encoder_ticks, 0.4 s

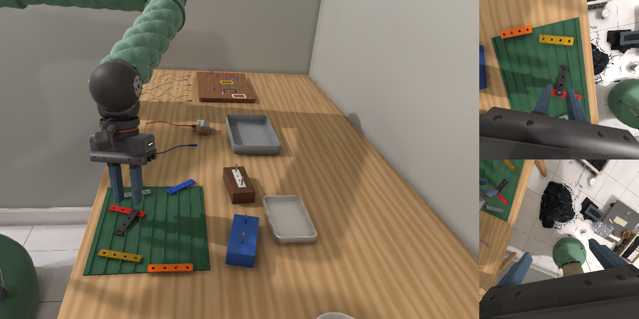R joints 95 29 -81 114 -82 98 -94, 641 18 268, 0 0 -100, 0 -100 0, 110. L joints 93 47 -103 101 83 -68 -8, 837 226 59, 20 -9 -98, -88 -45 -14, 28. Torso joints 626. Camera 1376 -110 498, -55 68 -49, 75 66 8
3132,2379,1121,3347,1119,3165,978,110,3106,2587,874,3199,2988,1280,1956,28,626

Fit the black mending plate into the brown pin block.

3132,2379,1121,3347,1119,3165,978,110,3100,2587,874,3199,2982,1287,1954,28,626
